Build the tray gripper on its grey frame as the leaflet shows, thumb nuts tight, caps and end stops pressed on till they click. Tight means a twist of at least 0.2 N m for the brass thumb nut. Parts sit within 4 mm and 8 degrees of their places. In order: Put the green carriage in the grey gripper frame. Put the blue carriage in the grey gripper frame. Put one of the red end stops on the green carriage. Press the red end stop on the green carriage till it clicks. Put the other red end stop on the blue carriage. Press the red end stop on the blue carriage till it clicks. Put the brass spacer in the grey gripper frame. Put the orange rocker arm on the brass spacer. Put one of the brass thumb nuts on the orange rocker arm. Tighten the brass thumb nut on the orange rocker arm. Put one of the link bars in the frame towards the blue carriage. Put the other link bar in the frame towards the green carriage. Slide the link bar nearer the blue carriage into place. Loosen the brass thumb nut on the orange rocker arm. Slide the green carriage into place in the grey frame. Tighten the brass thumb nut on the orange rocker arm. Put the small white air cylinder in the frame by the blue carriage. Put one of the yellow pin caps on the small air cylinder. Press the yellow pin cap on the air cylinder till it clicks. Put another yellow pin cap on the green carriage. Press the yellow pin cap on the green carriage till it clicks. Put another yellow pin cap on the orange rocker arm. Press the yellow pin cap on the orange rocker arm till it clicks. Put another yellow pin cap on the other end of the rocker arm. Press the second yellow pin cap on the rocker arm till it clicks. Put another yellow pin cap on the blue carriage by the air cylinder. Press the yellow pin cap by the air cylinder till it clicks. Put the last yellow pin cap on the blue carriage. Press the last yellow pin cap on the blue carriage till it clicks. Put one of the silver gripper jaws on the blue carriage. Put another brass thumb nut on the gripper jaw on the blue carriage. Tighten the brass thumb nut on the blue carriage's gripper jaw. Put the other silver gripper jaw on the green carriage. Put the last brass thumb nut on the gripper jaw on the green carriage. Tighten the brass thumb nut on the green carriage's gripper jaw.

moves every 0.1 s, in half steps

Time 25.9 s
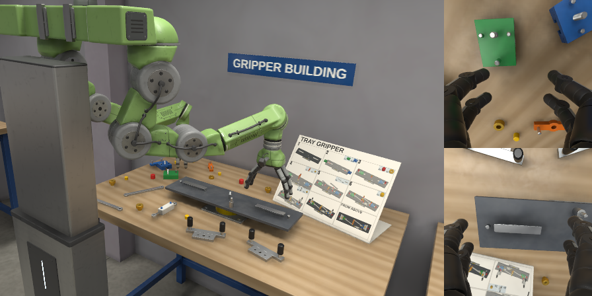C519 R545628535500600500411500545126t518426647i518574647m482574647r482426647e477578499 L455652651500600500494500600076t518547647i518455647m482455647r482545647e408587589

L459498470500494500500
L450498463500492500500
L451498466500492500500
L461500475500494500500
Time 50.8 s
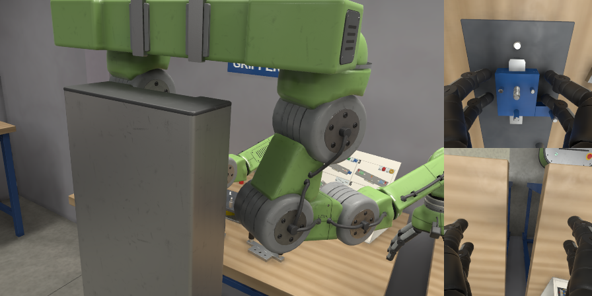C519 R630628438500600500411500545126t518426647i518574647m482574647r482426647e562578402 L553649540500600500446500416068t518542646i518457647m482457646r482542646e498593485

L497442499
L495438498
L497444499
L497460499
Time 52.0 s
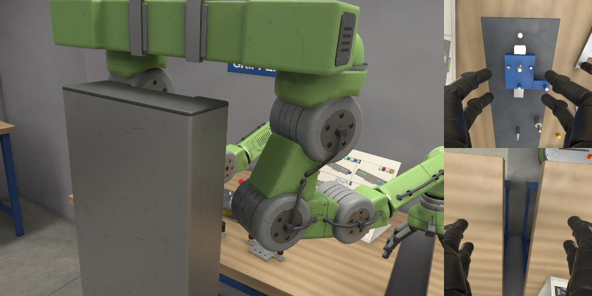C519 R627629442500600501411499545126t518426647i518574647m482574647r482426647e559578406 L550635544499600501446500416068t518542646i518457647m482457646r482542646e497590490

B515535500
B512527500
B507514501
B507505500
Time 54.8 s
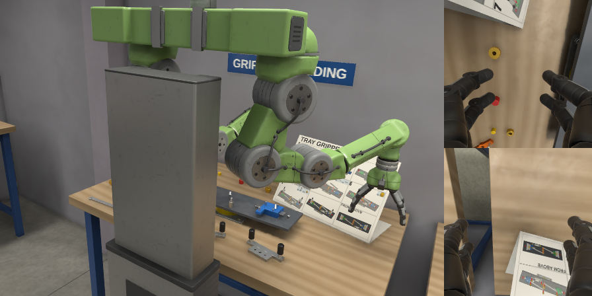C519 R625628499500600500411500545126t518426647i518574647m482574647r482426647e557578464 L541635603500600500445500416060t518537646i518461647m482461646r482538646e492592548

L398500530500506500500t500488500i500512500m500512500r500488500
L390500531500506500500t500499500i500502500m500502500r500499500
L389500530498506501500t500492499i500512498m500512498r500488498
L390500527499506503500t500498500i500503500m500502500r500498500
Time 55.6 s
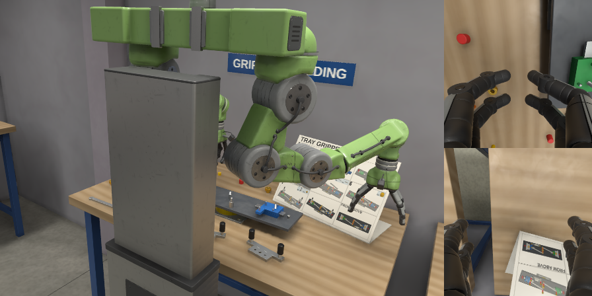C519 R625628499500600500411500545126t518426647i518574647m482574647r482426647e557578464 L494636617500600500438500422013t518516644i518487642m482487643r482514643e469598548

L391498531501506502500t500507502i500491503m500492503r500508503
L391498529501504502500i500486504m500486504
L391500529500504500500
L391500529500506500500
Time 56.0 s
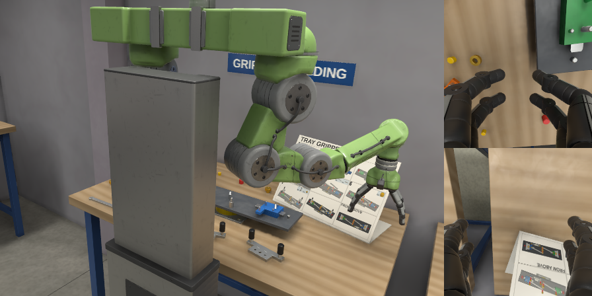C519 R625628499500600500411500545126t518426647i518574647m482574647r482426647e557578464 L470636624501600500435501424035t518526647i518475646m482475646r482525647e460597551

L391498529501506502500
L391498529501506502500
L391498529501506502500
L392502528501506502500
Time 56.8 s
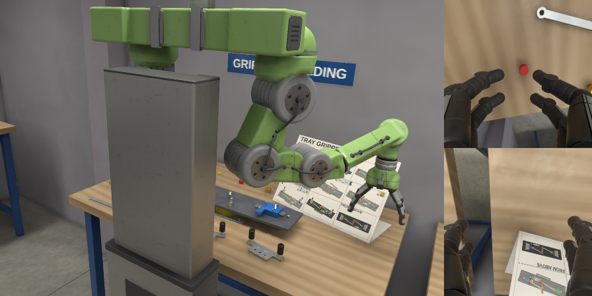C519 R625628500500600500411500545126t518426647i518574647m482574647r482426647e558578464 L425642637500600500428500431036t518526647i518474646m482474647r482526647e441591562

L445570514
L474566506503502501500
L494548500503502501500
L503524497
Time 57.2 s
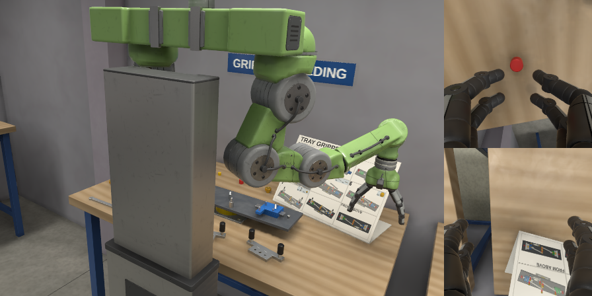C519 R625628500500600500411500545126t518426647i518574647m482574647r482426647e558578464 L419654639500600499426500432036t518526647i518474646m482474647r482526647e438590564

hold
L503500497
hold
L501500497
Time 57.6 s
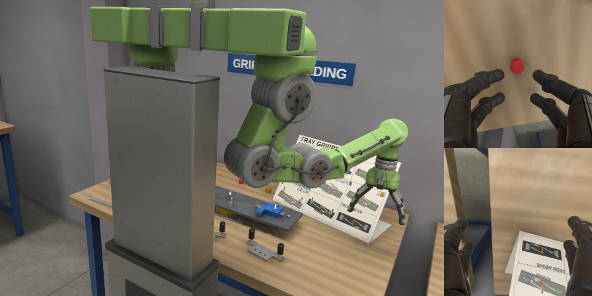C519 R625628499500600500411500545126t518426647i518574647m482574647r482426647e557578464 L420655638500600500426500432036t518526647i518474646m482474647r482526647e438591563

L501512497
L504526498
L504530498
L501526497
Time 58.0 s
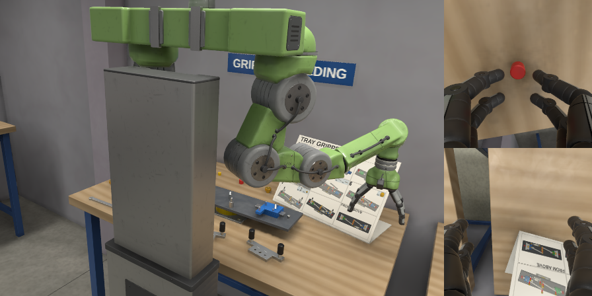C519 R625628500500600500411500545126t518426647i518574647m482574647r482426647e558578464 L420661638500600500426500432036t518526647i518474646m482474647r482526647e438591564

L501520497
L499512498
L501506497
hold
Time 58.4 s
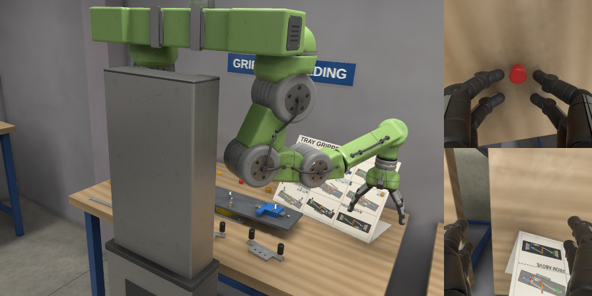C519 R625628500500600500411500545126t518426647i518574647m482574647r482426647e557578464 L420663639500600500426500432036t518526647i518474646m482474647r482526647e438591564

hold
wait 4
L502498495
hold
L501498497
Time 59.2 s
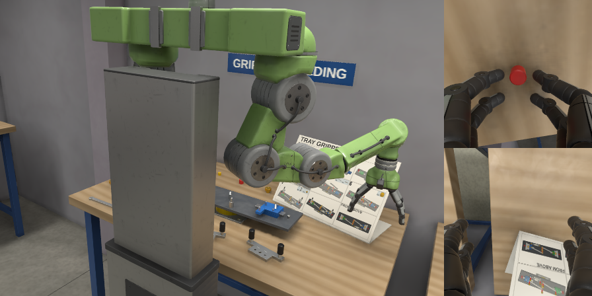C519 R625628500500600500411500545126t518426647i518574647m482574647r482426647e557578464 L420663638500600500426500432036t518526647i518474646m482474647r482526647e438591563

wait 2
L499498498
hold
L499496498
hold
L499498498
hold
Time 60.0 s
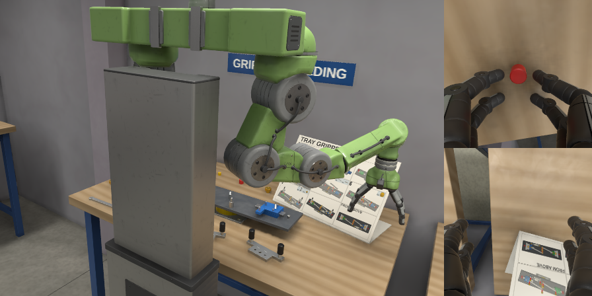C519 R625628500500600500411500545126t518426647i518574647m482574647r482426647e557578464 L420663639500600500426500432036t518526647i518474646m482474647r482526647e438591564

Lt500497500i500502500m500503500r500497500
Lt500495500i500504500m500505500r500495500
Lt500495500i500504500r500495500
Lt500495500i500504500m500505500r500495500
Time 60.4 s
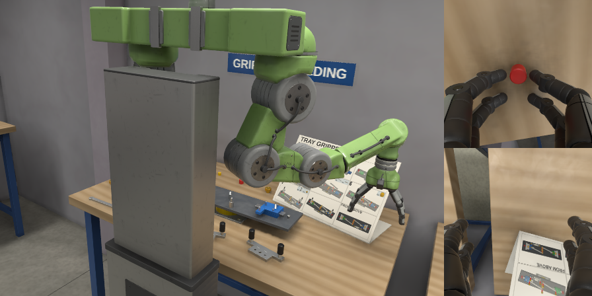C519 R625628500500600500411500545126t518426647i518574647m482574647r482426647e557578464 L420663639500600500426500432028t518521647i518478646m482478647r482521647e438591564

Lt500495500i500504500m500505500r500495500
Lt500495500i500504500m500505500r500495500
Lt500495500i500504500m500505500r500495500
Lt500495500i500504500m500505500r500495500
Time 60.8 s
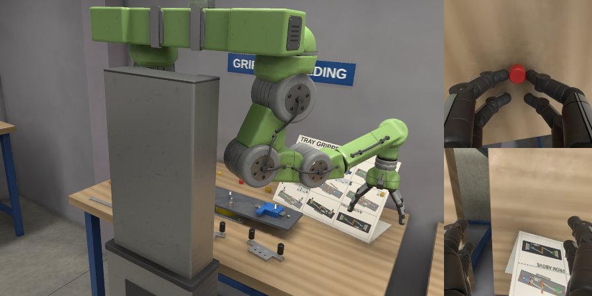C519 R625628500500600500411500545126t518426647i518574647m482574647r482426647e557578464 L420663639500600500426500432020t519516647i518481647m482484647r482516647e438591564

Lt500500499i500499500m500505500r500495500
Lt500501500m500505500r500494500
Lm500505500r500494500
Lm500505500r500494500
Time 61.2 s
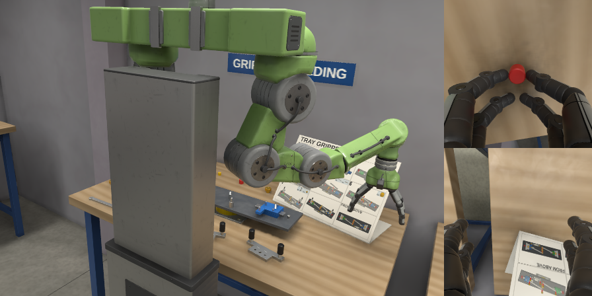C519 R625628500500600500411500545126t518426647i518574647m482574647r482426647e557578464 L420663639500600500426500432022t519517647i518480647m482489647r482509647e438591564

Lm500505500r500494500
Lm500505500
Lt500497499i500503500m500502499r500497499
Lt500493498i500508498m500507497r500492496
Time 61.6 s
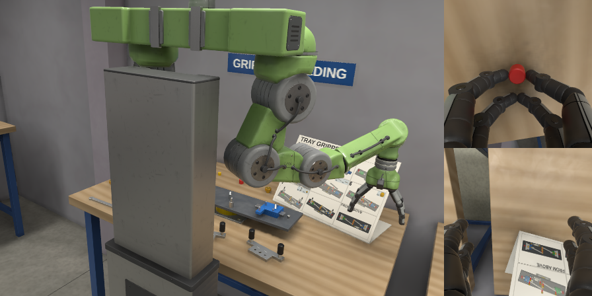C519 R625628500500600500411500545126t518426647i518574647m482574647r482426647e557578464 L420663639500600500426500432020t519516647i518480647m482492647r482506647e438591564

Lt500494499i500505500m500504499r500498499
Lt500497499i500504499m500505498r500495498
Lt500495498i500509497m500510496r500490496
Lt500494497i500511496m500511495r500488495
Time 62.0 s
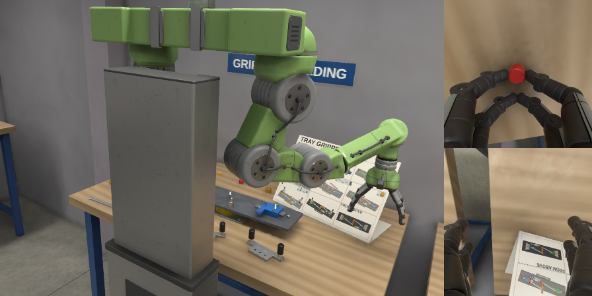C519 R625628500500600500411500545126t518426647i518574647m482574647r482426647e557578464 L420663639500600500426500432018t519515647i518481647m482493647r482505647e438591564

L501496497t500493497i500511496m500511495r500488495
L501482497
L501464497
L507442491500496500500
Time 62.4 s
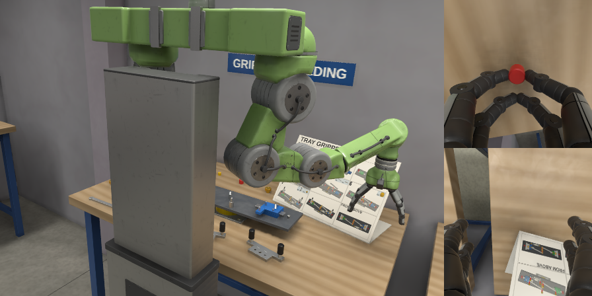C519 R625628500500600500411500545126t518426647i518574647m482574647r482426647e557578464 L420658638500600500427500432017t519515646i518481646m482493647r482505647e438591563

L517424480500492500500
L540426457500488500500
L560440438497486499500
L572464424497486499500
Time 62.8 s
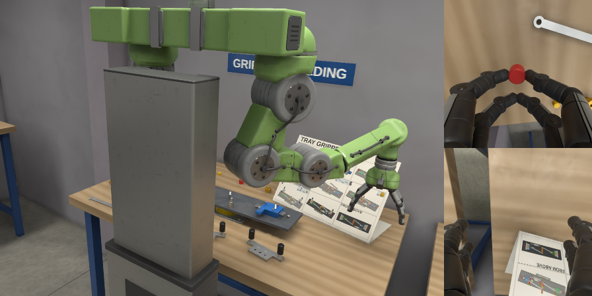C519 R625628500500600500411500545126t518426647i518574647m482574647r482426647e557578464 L430644629500600501433501426017t519515646i518482646m482493647r482505647e443596555

L577480420497486499500
L579492419497486499500
L577498420497486499500
L575502421497486499500
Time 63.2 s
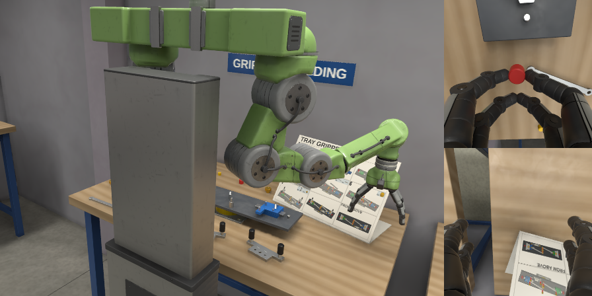C519 R625628499500600500411500545126t518426647i518574647m482574647r482426647e558578464 L446642612500600501441501419017t519515646i518482646m482493647r482505647e450604540

L571502427497488499500
L554500443497490499500
L538500460497492499500
L519502479
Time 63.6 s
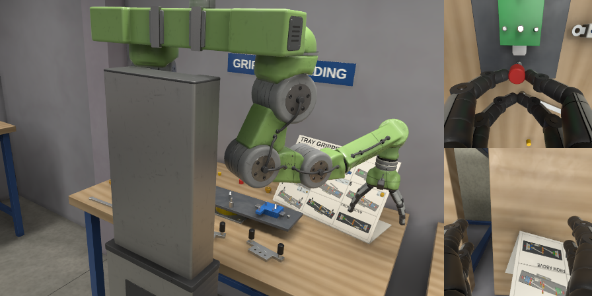C519 R625628499500600500411500545126t518426647i518574647m482574647r482426647e558578464 L457642601500600501447501415017t519515646i518482646m482493647r482505647e453607529

hold
hold
hold
hold
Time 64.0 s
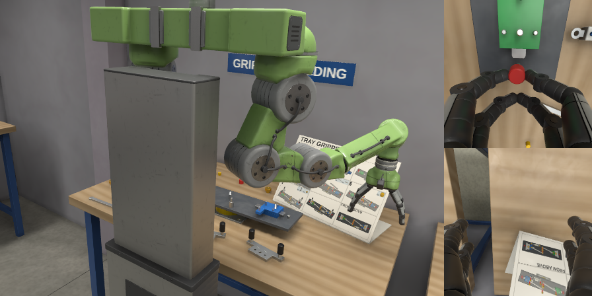C519 R625628500500600500411500545126t518426647i518574647m482574647r482426647e558578464 L457643601500600500447500415017t519515646i518482646m482493647r482505647e454607528

hold
L498512496
L497526497
L497528497
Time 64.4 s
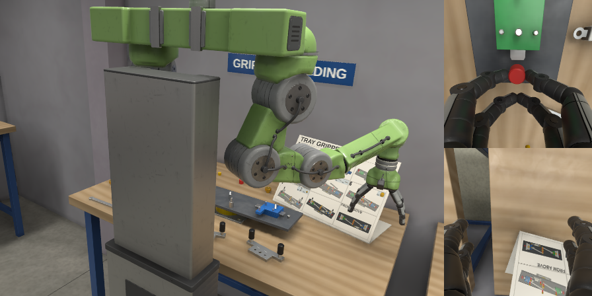C519 R625628499500600500411500545126t518426647i518574647m482574647r482426647e558578464 L457646600500600500447500415017t519515646i518482646m482493647r482505647e453608528

L497522499
L499516498
L499512498
L499506498
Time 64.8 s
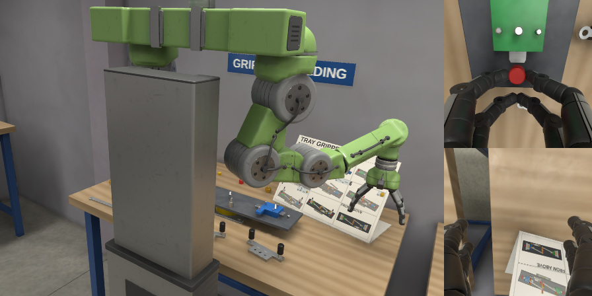C519 R625628499500600500411500545126t518426647i518574647m482574647r482426647e558578464 L457650601500600500447500415017t519515646i518482646m482493647r482505647e453610527

hold
hold
Lt500497499i500505499m500506498r500494498
Lt500499500i500501500m500501500r500499500
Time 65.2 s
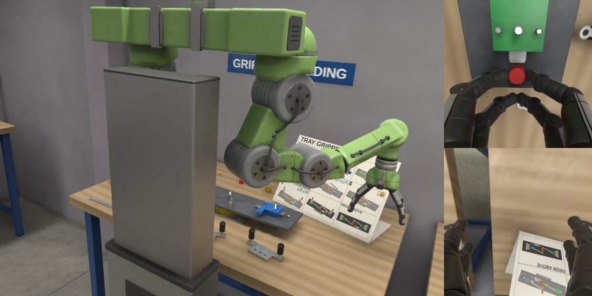C519 R625628499500600500411500545126t518426647i518574647m482574647r482426647e558578464 L457650601500600500447500415018t519515647i518481647m482493647r482505647e453610527

Lt500501500i500499500m500499500r500501500
Lt500502500i500498500m500498500r500501500
Lt500502499i500498499m500498499r500502499
L499500498t500503500i500497500m500497500r500503500
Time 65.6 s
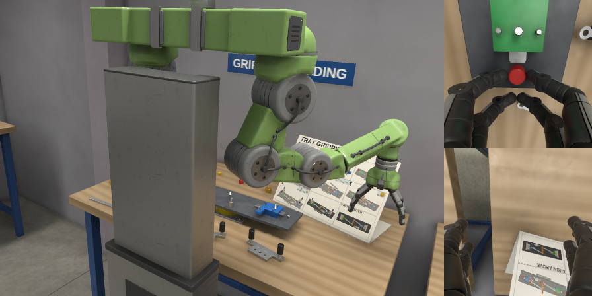C519 R625628499500600500411500545126t518426647i518574647m482574647r482426647e558578464 L457650601500600500447500415022t519517646i518479646m482491647r482507647e453610527

Lt500508500i500492500m500488500r500512500
Lt500508500i500492500m500485500r500517500
Lt500505500i500495500
Lt500501500i500499500
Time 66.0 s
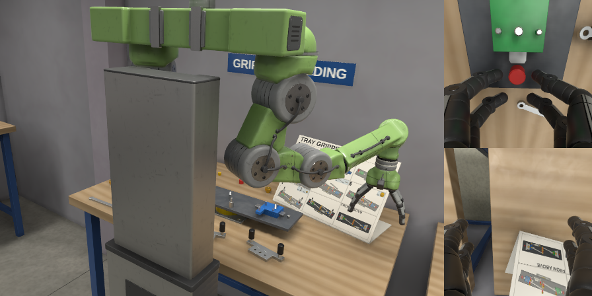C519 R625628499500600500411500545126t518426647i518574647m482574647r482426647e558578464 L457650601500600500447500415037t519525646i518472646m482477647r482522647e453610527

Li500502500
Li500504500
L499492498i500503500
L500482500
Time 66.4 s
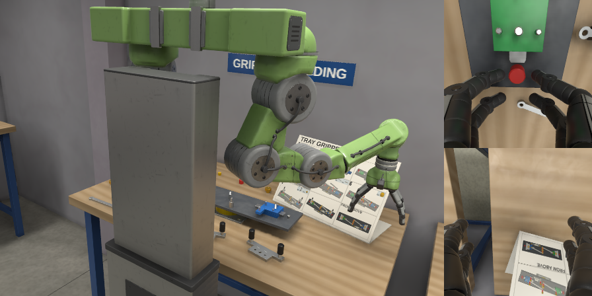C519 R625628499500600500411500545126t518426647i518574647m482574647r482426647e558578464 L457649601500600500447500415033t519525647i518475646m482476647r482524647e453610527

L504476505
L507480512
L512488519
L514496522
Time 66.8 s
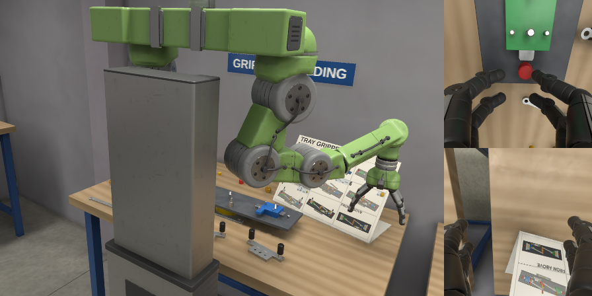C519 R625628499500600500411500545126t518426647i518574647m482574647r482426647e558578464 L459646604500600500447500415033t519525647i518475646m482475647r482524647e454608530

L510502519
L504510509
L498514501
L497516497
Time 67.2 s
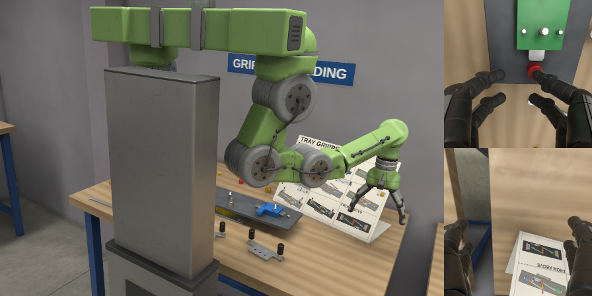C519 R625628499500600500411500545126t518426647i518574647m482574647r482426647e558578464 L460647606500600500447500415033t519525646i518475646m482475647r482524647e455608533

L497516497
L496516495t500499501
hold
L495514493
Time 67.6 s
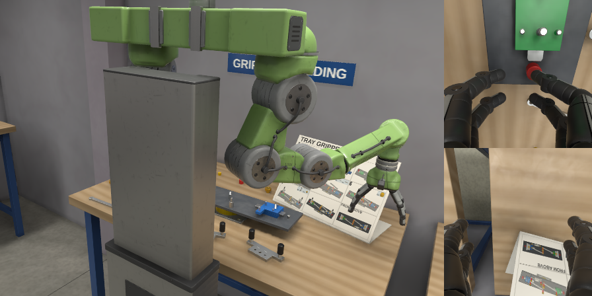C519 R625628499500600500411500545126t518426647i518574647m482574647r482426647e558578464 L460647606500600499447500415032t519524646i518475646m482475647r482524647e454608533

hold
L494514492
L495508493t499502502
L496494495
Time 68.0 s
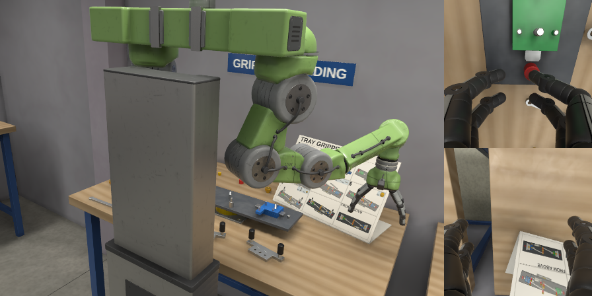C519 R625628499500600500411500545126t518426647i518574647m482574647r482426647e558578464 L460647605500600499447499415030t518521646i518475646m482475647r482524647e454608533

L495488493t500505503
L492488486
L489496479t501500500
L488504477t500499499
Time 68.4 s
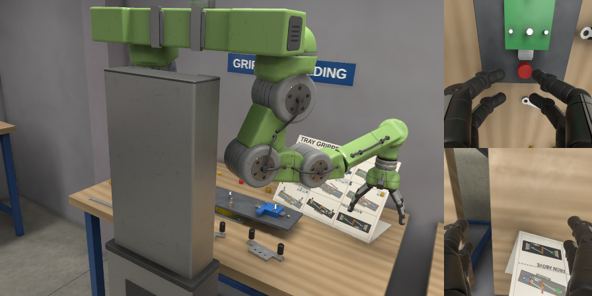C519 R625628500500600500411500545126t518426647i518574647m482574647r482426647e558578464 L458646602500600500447500415034t519525648i518475646m482475647r482524647e454608530

L490514482
L494526492
L497526499
hold
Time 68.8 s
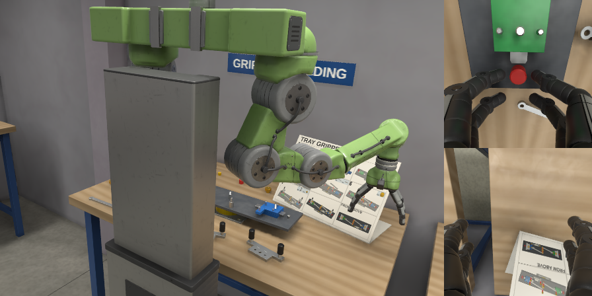C519 R625628499500600500411500545126t518426647i518574647m482574647r482426647e558578464 L457651601500600500447500415033t518524647i518475646m482475647r482524647e454610527

L499502498
hold
hold
hold
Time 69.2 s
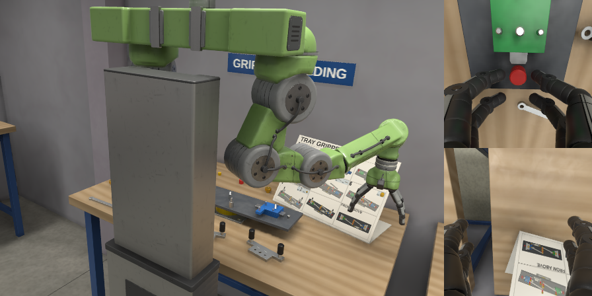C519 R625628499500600500411500545126t518426647i518574647m482574647r482426647e558578464 L457651601500600500447500415033t518524647i518475646m482475647r482524647e453610527

hold
L498500501
hold
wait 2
Lt500494500i500505500m500505500r500494500
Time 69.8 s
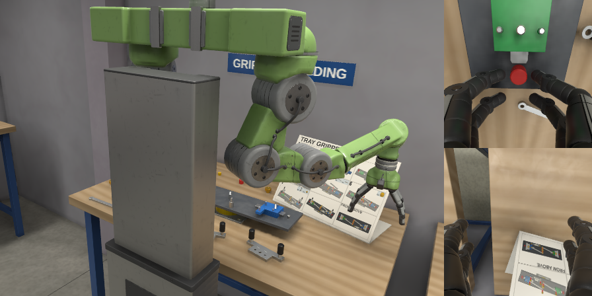C519 R625628499500600500411500545126t518426647i518574647m482574647r482426647e558578464 L457651601500600500447500415033t518524647i518475646m482475647r482524647e453610527

hold
Lt500494500m500505500r500494500
Lt500494499i500505500m500505500r500494499
Lt500494500i500504500m500505500r500494500
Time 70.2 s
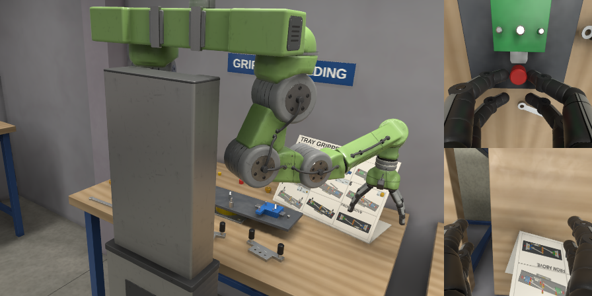C519 R625628499500600500411500545126t518426647i518574647m482574647r482426647e558578464 L457651601500600500447500415021t518518647i518481646m482481647r482518647e453610527

Lt500499500i500504500m500505500r500494500
Li500500501m500505500r500495500
Lt500500499i500499500m500505500r500494500
L499500498m500505500r500494500
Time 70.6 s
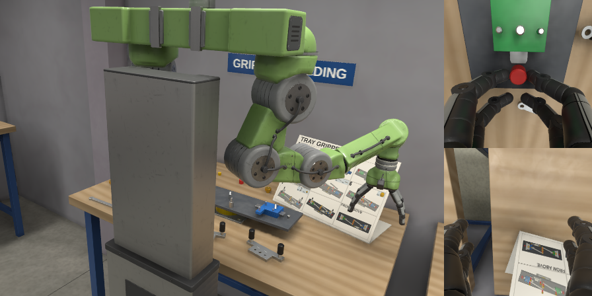C519 R625628499500600500411500545126t518426647i518574647m482574647r482426647e558578464 L457651601500600500447500415020t518518647i518482647m482487647r482511647e453610527

Li500500499m500506500r500494500
Lm500506500r500495500
Lm500506500
Lt500496499i500504499m500504498r500496498
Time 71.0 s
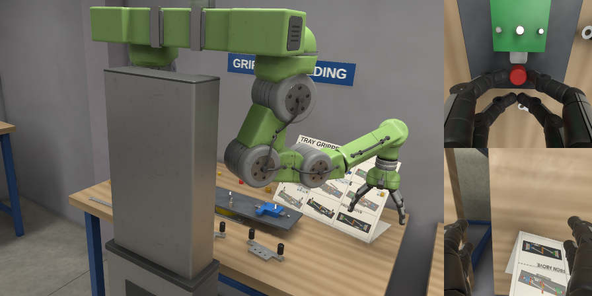C519 R625628499500600500411500545126t518426647i518574647m482574647r482426647e558578464 L457651601500600500447500415020t518517647i518481646m482492647r482506647e453610527

Lt500492497i500511496m500510494r500489494
Lt500487495i500517493m500516491r500483490
Lt500487494i500518493m500517491r500482490
L499496498t500487495
L499492498
hold
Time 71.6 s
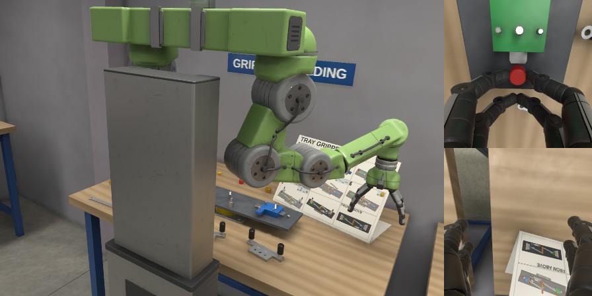C519 R625628500500600500411500545126t518426647i518574647m482574647r482426647e558578464 L457651601500600500447500415016t518515646i518483646m482493646r482504646e453610527

L500492500
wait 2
L499494498t500490496i500513495m500513494r500487494
Lt500497499i500504499m500504498r500496498
Lt500501500i500499500m500499500r500501500
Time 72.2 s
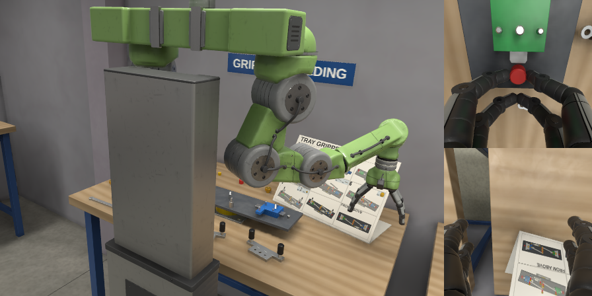C519 R625628500500600500411500545126t518426647i518574647m482574647r482426647e558578464 L457650601500600500447500415018t518516647i518483647m482493646r482505646e453610527

Lt500501500i500499500m500499500r500501500
Lt500501500i500498500m500498500r500502500
Lt500502500i500498500m500498500r500502500
Lt500506500i500495500m500493500r500507500
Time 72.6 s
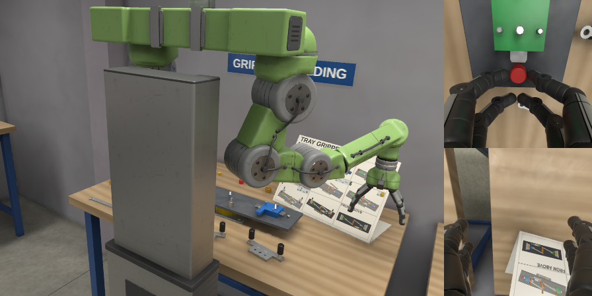C519 R625628499500600500411500545126t518426647i518574647m482574647r482426647e558578464 L457650601500600500447500415022t518519647i518481647m482490646r482507646e453610527

Lt500508499i500491500m500486500r500517500
Lt500505499i500493500m500487500
Lt500501500i500497500
Li500502500m500495500
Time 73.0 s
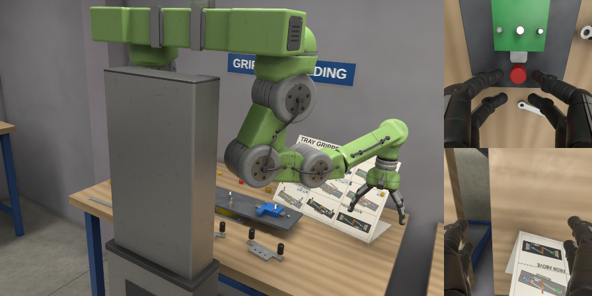C519 R625628499500600500411500545126t518426647i518574647m482574647r482426647e558578464 L457650601500600500447500415035t518525647i518474647m482477646r482523646e453610527

Li500502500
hold
hold
L503478501500502500500t500502500i500498500m500498501r500502501
L508458503500510500500
